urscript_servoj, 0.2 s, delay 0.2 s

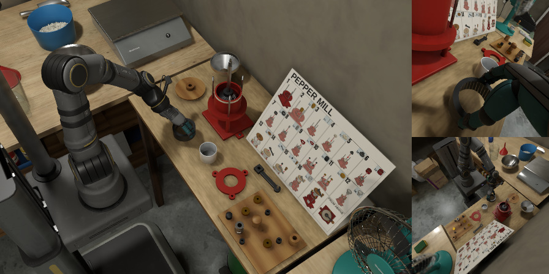R joints -87 18 -55 133 -38 45 148, 389 72 60, 29 4 -96, 17 -98 1, 70, tips 12 -1 104, 17 81 105, 3 82 105. Torso joints 571. Base. Camera -2 -683 1183, 31 49 -81, 84 -54 0
servoj([-1.5191, 0.3110, -0.9684, 2.3150, -0.6685, 0.7885, 2.5800])
rq_move(33)
set_thumb([0.012, -0.001, 0.104])
set_index([0.017, 0.081, 0.105])
set_middle([0.003, 0.082, 0.105])
set_torso([0.571])
set_base([0.000, 0.000, 0.0000])

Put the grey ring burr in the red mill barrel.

servoj([-1.5856, 0.1315, -0.9940, 2.0666, -0.6962, 1.1502, 2.4242])
rq_move(80)
set_thumb([0.014, 0.027, 0.103])
set_index([0.017, 0.063, 0.106])
set_middle([0.003, 0.073, 0.105])
set_base([0.000, 0.000, -0.0001])
